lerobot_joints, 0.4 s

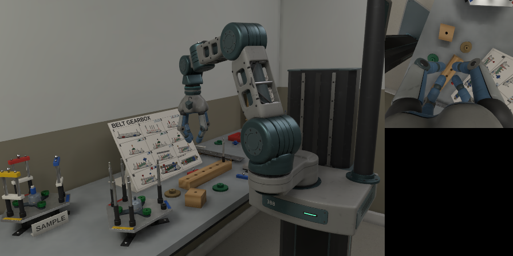R joints -1 111 16 93 0 71 -7, 93 -363 222, 0 0 -100, -22 -97 0, 28, tips 0 -24 157, 23 0 158, 0 24 157, -23 0 158. Torso joints 587. Base. Camera 901 335 492, -74 -64 -22, -65 76 -4
{"j1.pos": -1.1, "j2.pos": 111.3, "j3.pos": 16.0, "j4.pos": 92.6, "j5.pos": -0.4, "j6.pos": 71.3, "j7.pos": -6.9, "grip.pos": 18, "thumb_x.pos": 0.0, "thumb_y.pos": -23.6, "thumb_z.pos": 157.3, "index_x.pos": 23.4, "index_y.pos": 0.0, "index_z.pos": 157.5, "middle_x.pos": 0.0, "middle_y.pos": 23.6, "middle_z.pos": 157.4, "ring_x.pos": -23.2, "ring_y.pos": 0.0, "ring_z.pos": 157.7, "t1.pos": 587.1, "forward.pos": 0.0, "left.pos": 0.0, "turn_left.pos": 0.0}

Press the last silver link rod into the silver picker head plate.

{"j1.pos": 9.9, "j2.pos": 113.0, "j3.pos": 24.7, "j4.pos": 82.2, "j5.pos": -0.6, "j6.pos": 73.2, "j7.pos": -20.0, "grip.pos": 18, "thumb_x.pos": 0.0, "thumb_y.pos": -23.6, "thumb_z.pos": 157.3, "index_x.pos": 23.3, "index_y.pos": 0.0, "index_z.pos": 157.6, "middle_x.pos": 0.0, "middle_y.pos": 23.9, "middle_z.pos": 157.5, "ring_x.pos": -23.1, "ring_y.pos": 0.0, "ring_z.pos": 157.7, "t1.pos": 587.1, "forward.pos": 0.1, "left.pos": 0.0, "turn_left.pos": 0.0}
